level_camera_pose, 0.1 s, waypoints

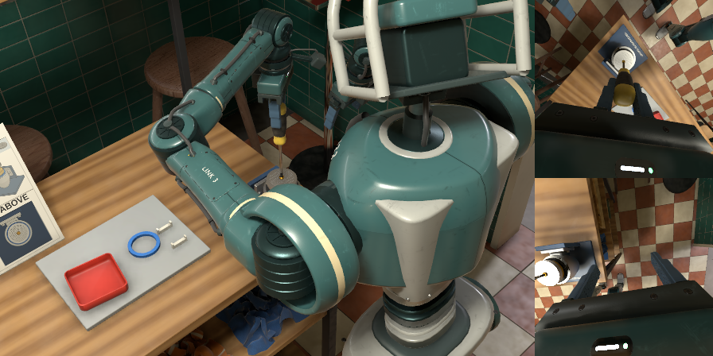R 130 978 1238, -20 96 19, 70 0 72, 90. L -20 866 1094, 2 100 -1, -24 -1 -97, 29. Base. Camera 1172, -3 69 72, 100 5 0
R532744560480596519570500572090 L495716524502600499476499403029 B500500500

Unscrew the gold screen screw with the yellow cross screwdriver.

R532744560480596519570501572090 L495717523502600500514499401000 B501499500
